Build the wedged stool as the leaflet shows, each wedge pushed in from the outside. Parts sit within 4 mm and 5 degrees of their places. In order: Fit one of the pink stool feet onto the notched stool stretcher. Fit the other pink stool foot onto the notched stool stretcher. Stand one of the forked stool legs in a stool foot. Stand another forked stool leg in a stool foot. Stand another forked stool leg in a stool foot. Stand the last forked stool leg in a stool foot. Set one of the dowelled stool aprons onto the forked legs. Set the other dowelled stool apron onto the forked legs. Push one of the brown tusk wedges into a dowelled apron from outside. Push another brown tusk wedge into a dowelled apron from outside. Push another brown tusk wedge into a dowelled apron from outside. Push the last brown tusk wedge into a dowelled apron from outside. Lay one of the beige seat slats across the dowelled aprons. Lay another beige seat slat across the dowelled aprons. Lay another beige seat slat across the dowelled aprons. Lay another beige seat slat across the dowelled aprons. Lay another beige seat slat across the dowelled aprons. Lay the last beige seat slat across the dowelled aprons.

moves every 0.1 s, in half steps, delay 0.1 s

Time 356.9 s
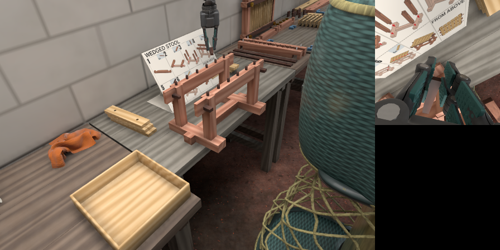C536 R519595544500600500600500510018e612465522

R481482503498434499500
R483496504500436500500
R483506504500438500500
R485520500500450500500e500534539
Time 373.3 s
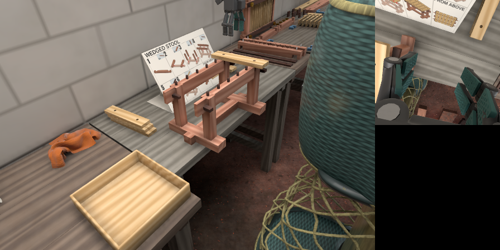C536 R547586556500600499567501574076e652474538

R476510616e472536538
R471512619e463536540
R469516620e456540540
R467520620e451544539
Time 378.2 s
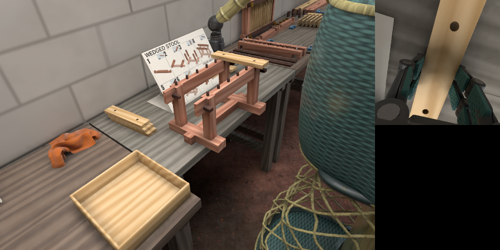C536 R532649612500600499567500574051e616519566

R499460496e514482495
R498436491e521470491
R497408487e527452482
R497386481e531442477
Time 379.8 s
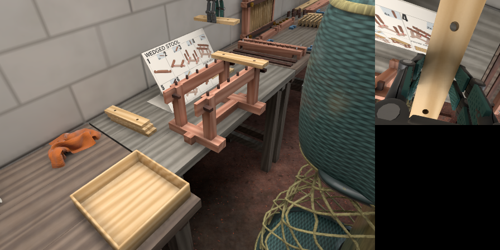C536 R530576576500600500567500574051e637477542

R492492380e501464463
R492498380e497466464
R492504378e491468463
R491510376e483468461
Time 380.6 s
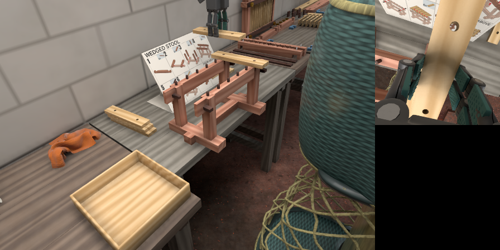C536 R527580524500600500567500574051e631462524

R492524380e460476456
R492528380e452478454
R492532380e446480453
R492532386e446484453
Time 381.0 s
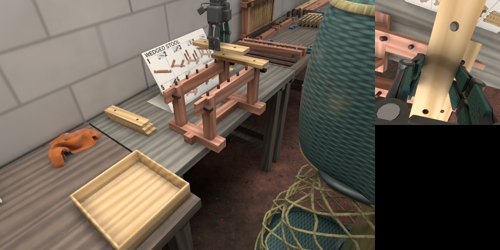C536 R526587495500600501567499574051e621457512

R495534408e448490462
R494534434e455498474
R497526464e470504488
R498518485e482504497
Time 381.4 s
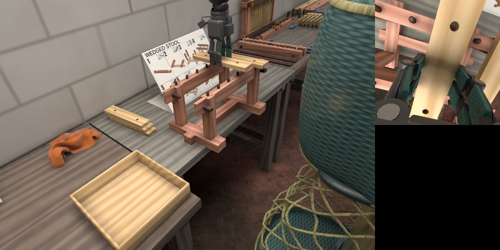C536 R525593483500600501567499574051e612455505

Re491502502
R501502498500500500500
hold
hold
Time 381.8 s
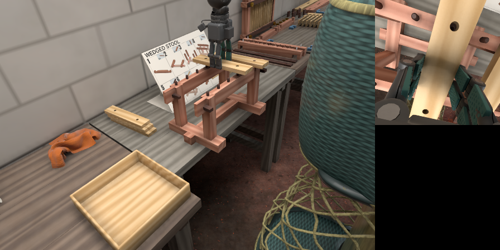C536 R525594483500600500567500574051e610455505

hold
hold
R500500500
R499500502
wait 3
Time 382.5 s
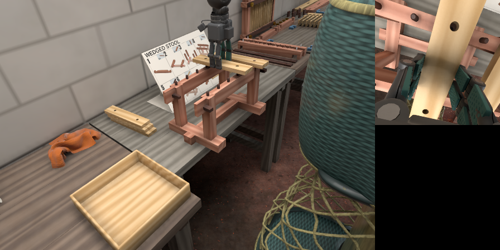C536 R525594483500600500567500574051e610455505

R501500498
R501502496
R501506498
R500508500
R500512500
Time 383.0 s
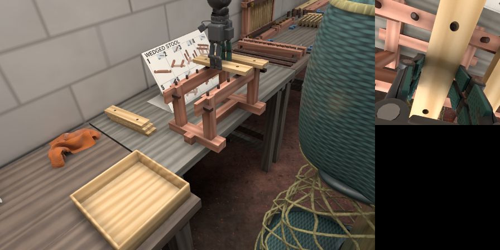C536 R525595483500600500567500574051e609455505

R501512498
R501512498
R501512498
R500512500
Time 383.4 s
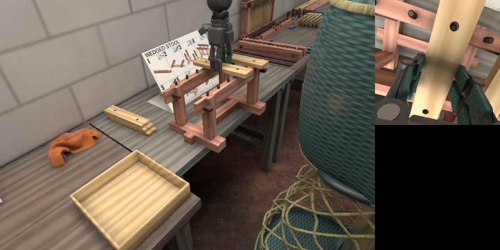C536 R526598483501600500567500574051e607456505

R500510500
hold
hold
R498500499
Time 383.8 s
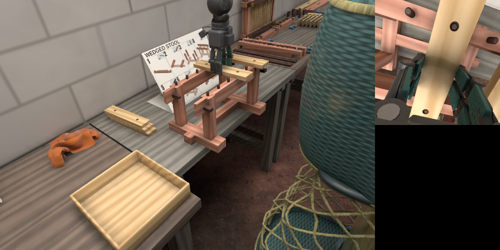C536 R526600483500600500567500574051e606456504

hold
hold
hold
R501500498500500500514
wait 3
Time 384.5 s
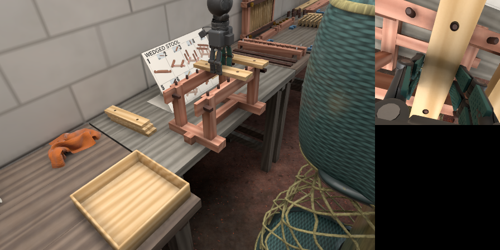C536 R526600483500600500567500574066e606456504

R500500500
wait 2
R498492499
R498482499e515500506
R490468499e519500507
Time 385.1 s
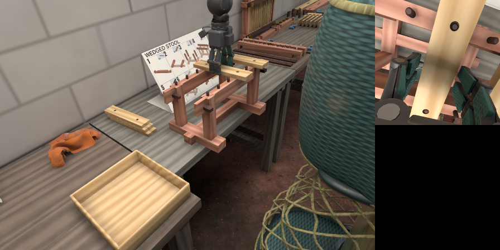C536 R525599483500600500567500574066e607456505

R475460500
R448462501
R419466502500498500500
R392474503500496500500e435524502
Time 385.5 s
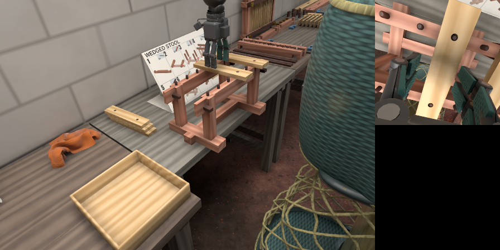C536 R517591483500600500567500574066e605457505

R377482503500496500510e419532502
R375492503e412538498
R380502502500498500500e410542495
R384522501e406548494
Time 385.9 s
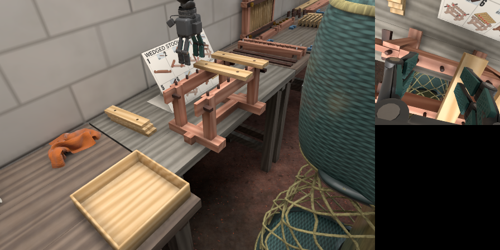C536 R491587483501600500565499576076e586465505

R389542504501498502500e404556494
R394560503501496502500
R396570502
R398576502499498502500
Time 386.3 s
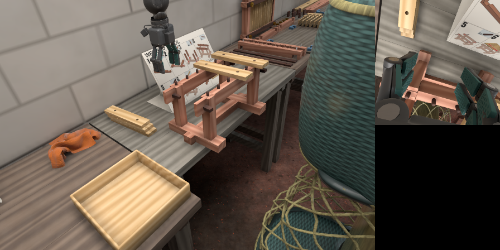C536 R465599483502600500563499577076e564479502

R398580502
R400584503501498504500e411592491
R400586503501496504500e416600490
R400584503501496502500e420604483
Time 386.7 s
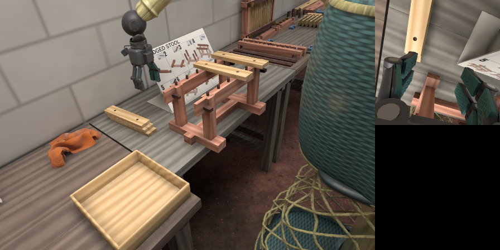C536 R442616484501600499562500579076e545500500

R404582502e425606478
R413578500501498502500
R425572501
R444552502
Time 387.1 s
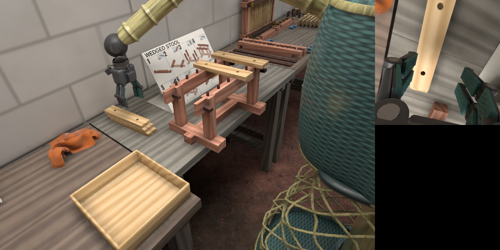C536 R425631484502600499561499580076e530523495

R465532501
R485514502
hold
hold
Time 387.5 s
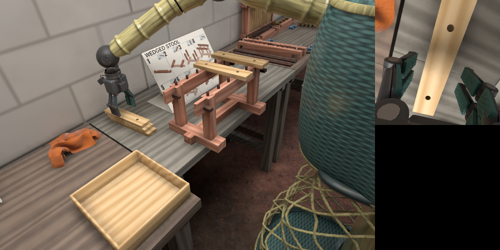C536 R418637484501600500561500580076e527530493

hold
R501508498
R501518498499498502500
R501530498
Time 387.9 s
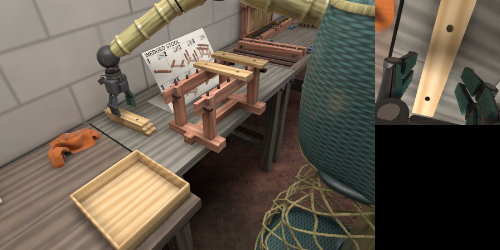C536 R418638484500600500560500580076e526530493

R500534500
R500528500
R500518500
hold
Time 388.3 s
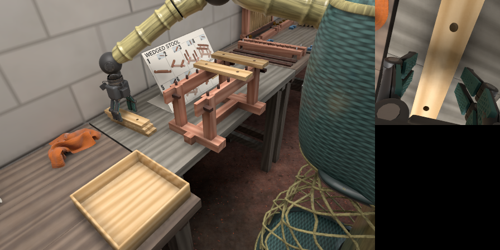C536 R418645484500600500560500580076e525534493

R502502501
R500500500500500500460
R500500500500500500460
R500500500500500500460
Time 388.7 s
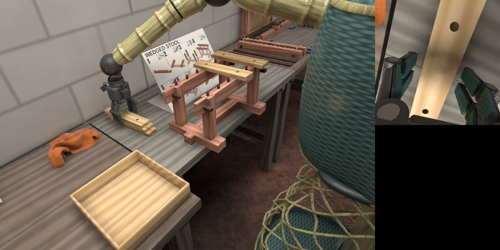C536 R418645484500600500560500580066e525534493

R500498500500500500460
R501498498500500500490
R500498500500500500490
R500498500500500500490
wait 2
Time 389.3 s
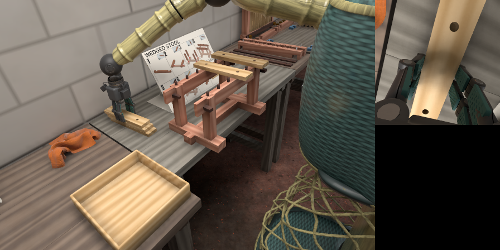C536 R418645484500600500560500580051e525534493

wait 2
R500492500
R502480499
R509456498e511470507
R516434496e520450509
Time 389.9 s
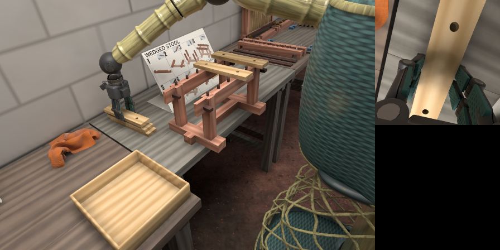C536 R419641484500600500560500580051e527530493

R529410493e532426510
R540396488500502500500e541408509
R549386486e550400507
R552382484e555402504
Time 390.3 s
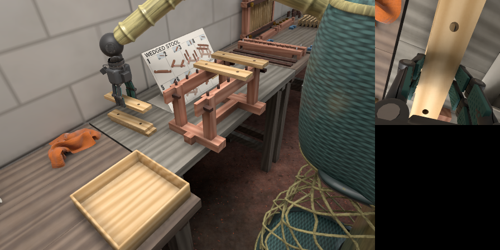C536 R429616481499600500561501579051e535511495

R556384484499502498500e559406503
R558388482e562412502
R567396480501502498500e566414501
R578408477501502498500
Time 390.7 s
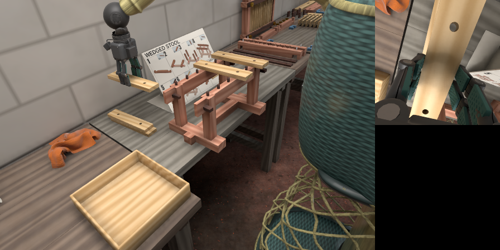C536 R440596478499600500562500579051e549491496

R596428473501504498500
R609452470
R618476469499504498500e584430503
R623494466499504498500e580440504
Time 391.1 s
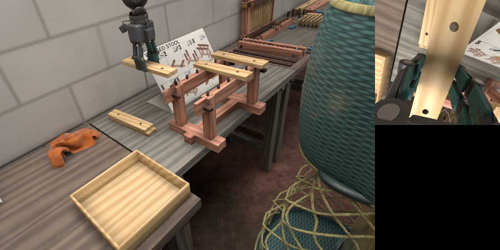C536 R466585471499600501564500577051e568473495

R624506466499504498500e577446499
R623512466e572450494
R621518465499504498500e568456491
R614522468501504498500e559462488
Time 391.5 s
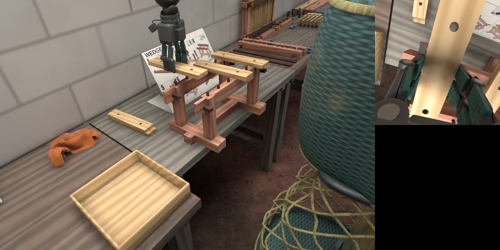C536 R490587465499600501566500575051e584461494

R593526475
R567528480499502498500
R538526489
R513518497
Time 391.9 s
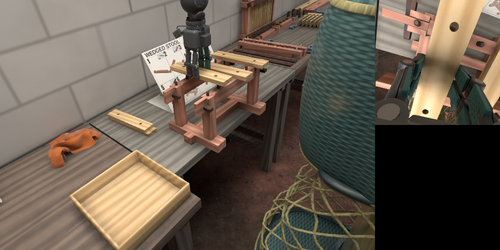C536 R505593461500600501567500574051e590457491

R502510499
hold
hold
hold
hold
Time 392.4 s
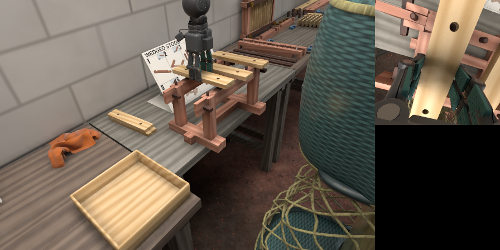C536 R505594461500600500567500574051e590457491

R501502498
R501504498
R501508498
R500510500
